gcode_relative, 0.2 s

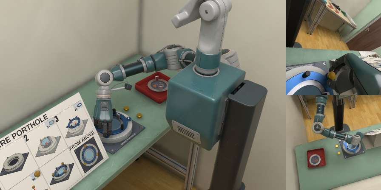R 437 45 67, 1 9 -100, -70 71 5, 18, tips 14 28 125, 24 62 126, 6 61 125, -10 43 56, -22 42 51. Base. Camera -365 870 1112, 48 -64 -60, -78 -62 3

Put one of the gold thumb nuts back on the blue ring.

G91 G1 X0.1 Y0.1 Z-2.8 A0.0 B0.0 C-0.5 S3.5
M100 (thumb) 0.9 0.6 -0.5
